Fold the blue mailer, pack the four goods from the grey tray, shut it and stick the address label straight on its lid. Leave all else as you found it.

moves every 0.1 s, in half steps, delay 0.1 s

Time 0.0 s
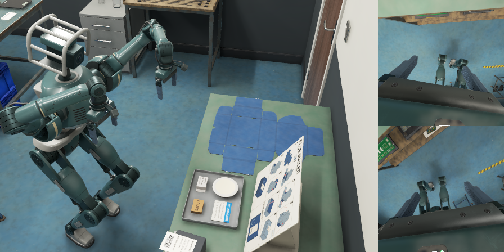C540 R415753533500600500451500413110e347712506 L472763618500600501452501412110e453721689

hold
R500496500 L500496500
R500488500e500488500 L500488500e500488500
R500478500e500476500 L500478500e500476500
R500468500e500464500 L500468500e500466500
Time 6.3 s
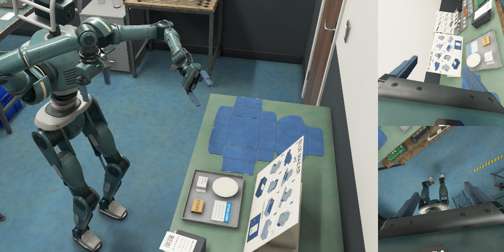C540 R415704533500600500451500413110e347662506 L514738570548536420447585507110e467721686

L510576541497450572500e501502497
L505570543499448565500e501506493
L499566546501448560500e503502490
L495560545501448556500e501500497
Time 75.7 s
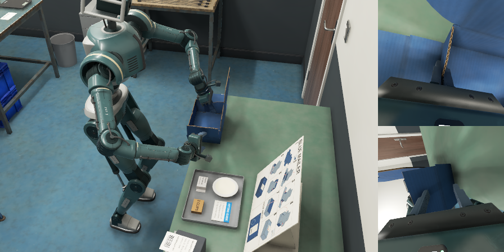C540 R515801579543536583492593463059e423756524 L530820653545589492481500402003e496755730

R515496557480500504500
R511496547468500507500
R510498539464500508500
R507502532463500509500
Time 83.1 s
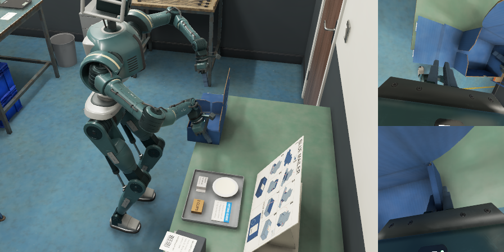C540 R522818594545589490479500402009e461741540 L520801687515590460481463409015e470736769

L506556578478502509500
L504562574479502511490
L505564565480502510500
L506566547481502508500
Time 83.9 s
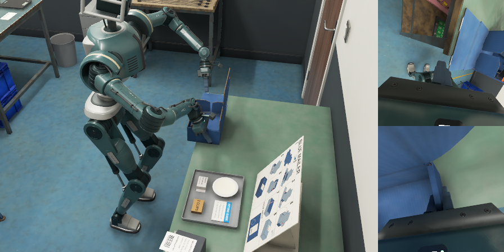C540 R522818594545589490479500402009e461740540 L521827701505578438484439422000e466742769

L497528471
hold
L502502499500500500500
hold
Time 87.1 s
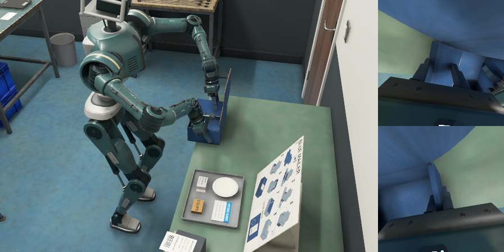C540 R523818593545589490478500402009e462740541 L532809647521596481480485403045e503734727

L509548505525500498490
L510554509516500502490
L507550508510500504500
L507534506508500503500
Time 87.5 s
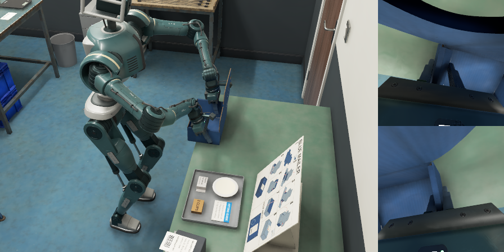C540 R523818593545589490478500402009e462740541 L534819649521598495480499402035e505738719

L504512505502500499485
L507504512498500486500
L511500521495500472490
L509500518496498463490
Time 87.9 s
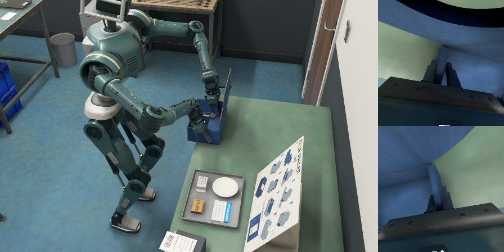C540 R523818594545589490479500402009e462741541 L534819650530595492479499402022e504738722

L510498513496496465490
L508496510497498477488e497498510
L509496505500498489492e501494502
L507498501500500496493
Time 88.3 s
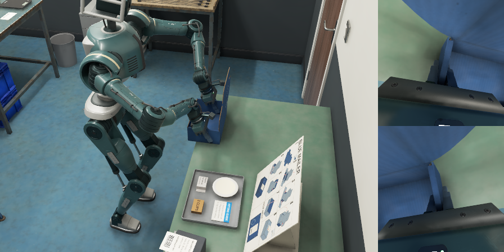C540 R523818594547588490479500402009e461741541 L535818652544589490480500402011e503738725

R500522496
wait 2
L506500500498498496497
hold
R500522496499500498500
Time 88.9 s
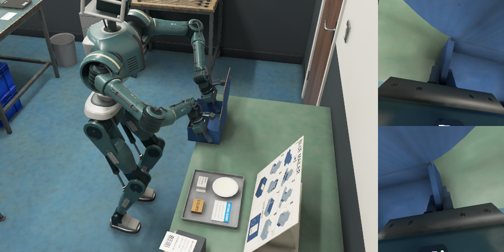C540 R523818594547588490479500402009e461741540 L535818652544589491479501402009e503738725

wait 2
L504514498
L504526498
L504538500498498496504
L503548501
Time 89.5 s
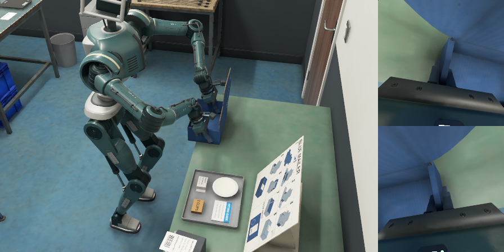C540 R523818594545589490478500402009e462741541 L535818652544589491479500402010e503738724

L503548501
hold
hold
hold
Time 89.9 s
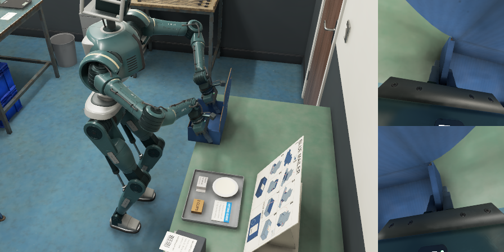C540 R523818594545589490478500402009e462741541 L536819652545589491479501402009e503739724

hold
R509512494 L501534502498498496490
R517506493 L503522501
R531502492 L508512499
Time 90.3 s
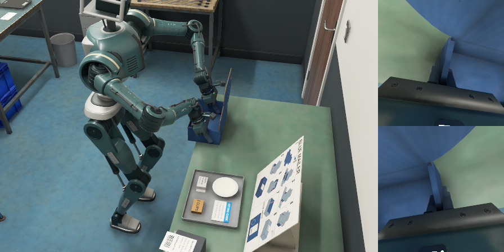C540 R523818594545589490478500402009e462741541 L536819652545589491479501402009e503739724

R540500488 L519504494
R547500487 L535502490e504496488
R550500486 L545504488e506494483
R551502488 L551504488e506496478
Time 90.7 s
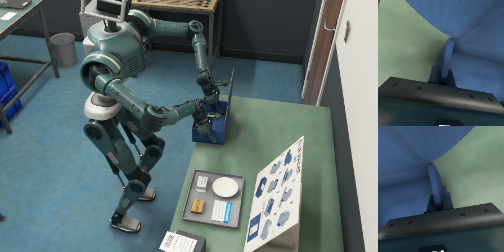C540 R531818592547588491481500402009e464740543 L542818650546588492481500402009e504738722

R547502489 L549506489
R529502492 L532504493
R512502497 L510504498
L502504499
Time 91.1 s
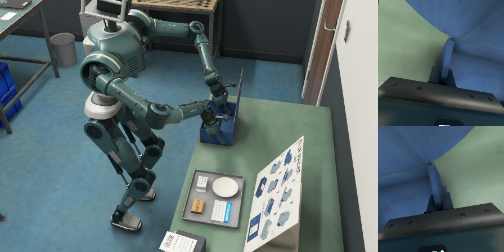C540 R538818590546588490479500402009e466740545 L550818649546589491480501402009e505738719

hold
hold
B502495500
B506488500
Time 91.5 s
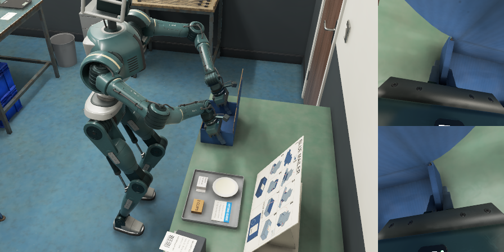C540 R538818590547588490479500402009e466740545 L550818648546588491480500402009e505738718

B510480500
B513474500
B515470501
B515470501
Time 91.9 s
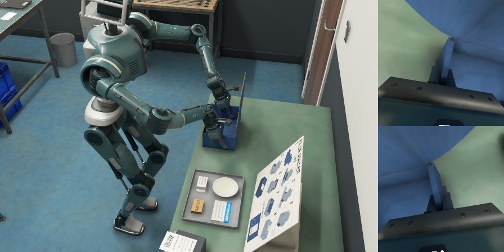C540 R541818579547588490479500402009e469740534 L553818637546588491480500402009e508738707

B514473500
B511479500
B507486500
hold
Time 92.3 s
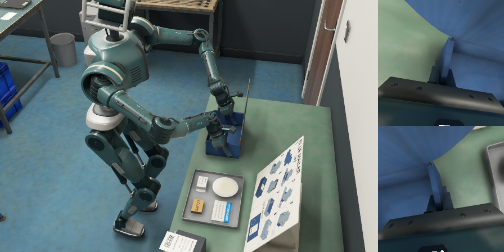C540 R544818568546588490479500402009e472740523 L556818627545589491480501402009e510738697

hold
hold
L498506501
hold
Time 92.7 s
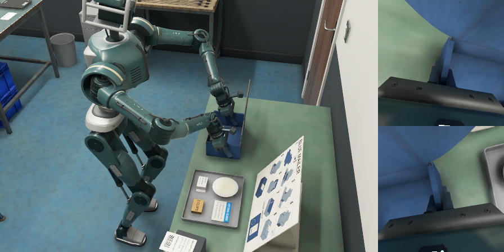C540 R544818568547588490480500402009e471740523 L556818626546588491480500402009e510738696

hold
R500500500500500500500 L500500500500500500500
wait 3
R500500500500500500521 L500500500500500500521
hold
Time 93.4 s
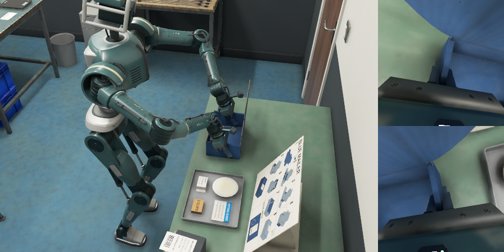C540 R544818568547588490480500402010e471740523 L556818626546588491480500402010e510738697

hold
hold
hold
R486474503 L486474502
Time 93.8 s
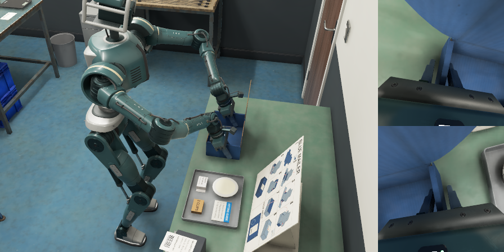C540 R544817568546588490480500402030e471740523 L556818626546589491480500402030e510738697

R464434506500500500505 L465436505500500500504
R452408509 L453408511
R448406506500500500512e480450467 L451406511e496450538
R450430479500500506500e471454460 L463422520501508502500e490452543
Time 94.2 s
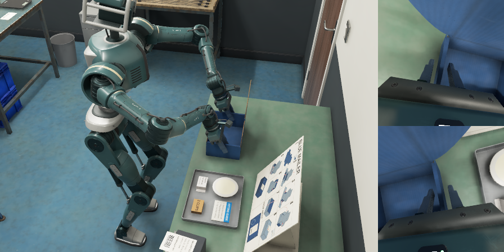C540 R536803569547588491479500402039e468732516 L548804628546588491480500402034e510730704

R452460442502500514509e451464449 L476442527497518503500e485460554
R454486409504500520500e435478442 L488460535495528504500
R455502391505500524510e427486443 L494470539495534504503
R457508384505500524500e428488451 L500474541494536507500
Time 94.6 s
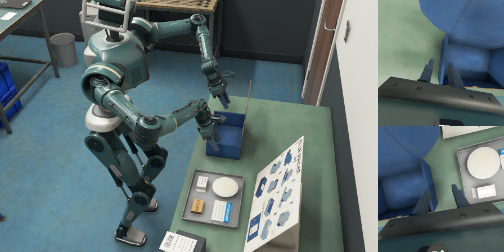C540 R526795555537593492479500402056e455726505 L544792634542589482465497406035e505723717

R456508382504500526511 L500478543494538507500
R456506382504500526500 L501476545493538505500
R456508382505500524511 L498476544493536505503
R456508382505500524500 L500476543493536505500
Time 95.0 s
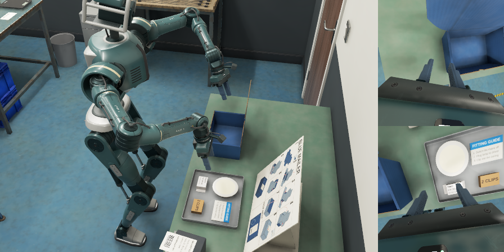C540 R516797530519598496479500402076e440725497 L544787644531589468441491420040e496721730

R456508382505498524506 L502478538494536502500
R462518397505498522500e477498492 L510480530494536500500
R468534411502500516500e492500497 L515482526490536497506
R480554435500500511500e498512501 L520484518488534496500
